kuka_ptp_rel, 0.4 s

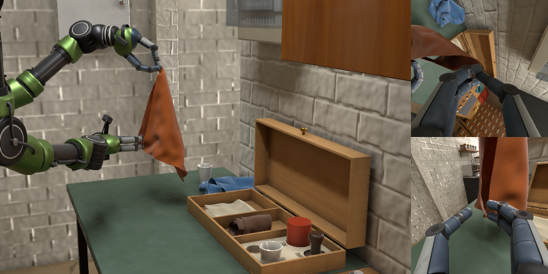R joints -46 -7 86 105 -27 -15, 454 183 212, 85 52 -9, 52 -85 0, 25, tips 0 -22 145, 12 21 147, -12 21 147. L joints 14 -11 138 59 -53 137, 529 174 432, 68 -39 -62, 54 -30 79, 0, tips 0 1 144, 12 -4 147, -12 -2 145. Torso joints 772. Base. Camera 101 -1365 586, 34 91 -23, 94 -35 0

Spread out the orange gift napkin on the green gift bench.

R: PTP_REL {A1 0.36, A2 1.86, A3 -1.97, A4 -0.04, A5 -0.37, A6 -0.05}
R: GRIP(25.6)
L: PTP_REL {A1 0.01, A2 -0.05, A3 0.07, A4 0.01, A5 -0.01, A6 -0.01}
L: GRIP(0.6)
